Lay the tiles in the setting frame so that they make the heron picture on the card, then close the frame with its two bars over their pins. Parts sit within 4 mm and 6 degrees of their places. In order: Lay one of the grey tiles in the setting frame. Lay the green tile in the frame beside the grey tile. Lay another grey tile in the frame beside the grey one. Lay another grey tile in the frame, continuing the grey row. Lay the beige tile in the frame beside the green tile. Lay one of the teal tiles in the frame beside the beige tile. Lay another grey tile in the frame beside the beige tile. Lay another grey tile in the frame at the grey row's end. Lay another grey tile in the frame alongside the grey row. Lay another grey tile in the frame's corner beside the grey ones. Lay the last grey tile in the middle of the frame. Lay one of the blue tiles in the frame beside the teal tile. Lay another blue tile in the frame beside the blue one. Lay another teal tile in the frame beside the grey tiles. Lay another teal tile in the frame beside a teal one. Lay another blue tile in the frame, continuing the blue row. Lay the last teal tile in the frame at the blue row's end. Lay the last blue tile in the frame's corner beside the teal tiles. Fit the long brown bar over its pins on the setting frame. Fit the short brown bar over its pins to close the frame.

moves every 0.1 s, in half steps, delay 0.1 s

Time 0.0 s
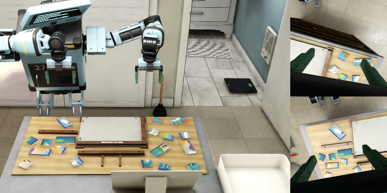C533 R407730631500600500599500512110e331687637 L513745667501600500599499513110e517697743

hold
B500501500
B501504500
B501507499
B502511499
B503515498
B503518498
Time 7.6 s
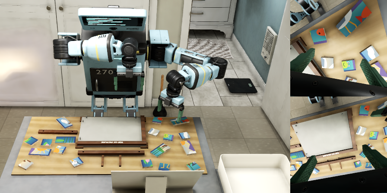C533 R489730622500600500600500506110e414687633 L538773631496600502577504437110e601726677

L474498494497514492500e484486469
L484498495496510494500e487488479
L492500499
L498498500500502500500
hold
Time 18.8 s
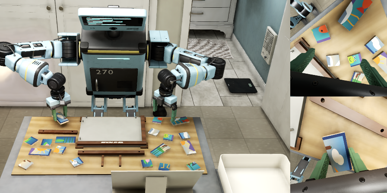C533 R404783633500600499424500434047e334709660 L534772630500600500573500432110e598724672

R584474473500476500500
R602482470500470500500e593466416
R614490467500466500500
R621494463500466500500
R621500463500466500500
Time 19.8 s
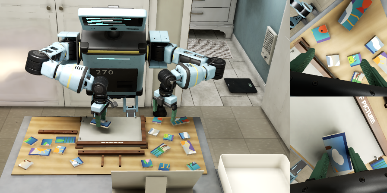C533 R462779616499600500474500403047e392705627 L534772630500600500573500432110e598724672

R613512463500468498500
R602512466498470498500
R584514473498474500500
R564510476498480500500
R539508482498488500500
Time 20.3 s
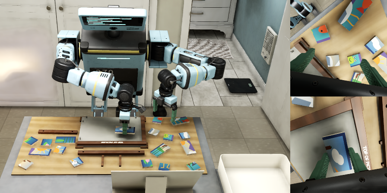C533 R491782607499600500503500400047e418713627 L535772630500600500573500432110e598724672

R521506489498494500500
R508502495
R502502498
hold
hold
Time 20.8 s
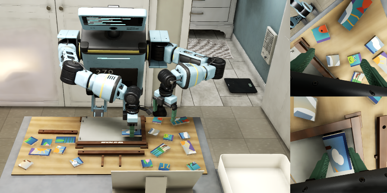C533 R494783605500600499506499400047e422714627 L534772630500600500573500432110e598724672

R498512498500498498500
R498524496
R502524498
R506518500
R506512500
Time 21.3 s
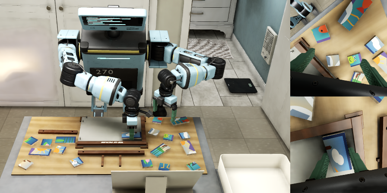C533 R494787605500600500507499400047e422717627 L534772630500600500573500432110e598724672

R504506500500502500510
R502502500500500500505
R502500500498500500500
R500496498486500499500
R500490498472500498500
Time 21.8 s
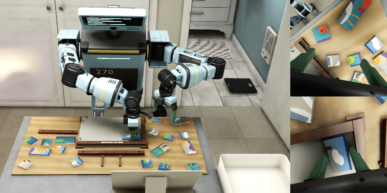C533 R495788605500600495506495400052e423716627 L535772630500600500573500432110e598724672

R498490498470500498500
R500492494476500498500
R503496486488500499500
R505498482496500500500
R505500482
